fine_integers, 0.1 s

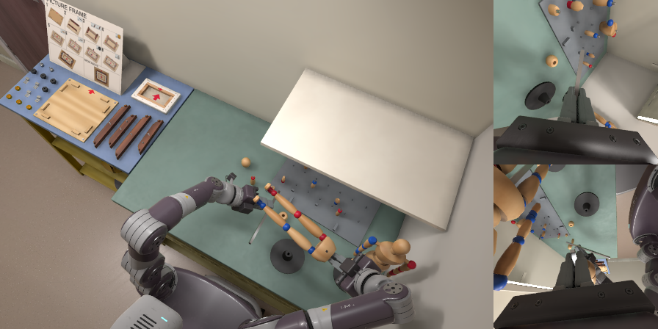R 331 -277 341, 31 53 -79, -95 25 -21, 7. L 442 -29 158, 37 -73 -57, 45 -39 80, 7. Base. Camera 57 -154 1284, 39 21 -90, 49 -87 0
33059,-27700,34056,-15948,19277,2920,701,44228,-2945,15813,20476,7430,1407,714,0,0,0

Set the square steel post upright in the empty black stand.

33065,-27709,34104,-15918,19204,2945,22,42876,-4794,16135,19852,8853,-159,49,0,9,0
